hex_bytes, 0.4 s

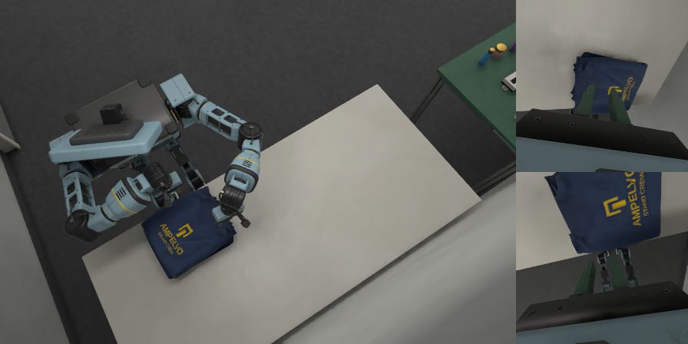R -406 1329 427, 2 100 2, -86 2 -51, 26. L -204 1333 311, -29 94 -18, -80 -34 -49, 26. Base. Camera 1623, -5 93 36, 100 5 0

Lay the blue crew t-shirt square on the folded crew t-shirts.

8129B57217F781B801C3579689174D800800800C2F800800800
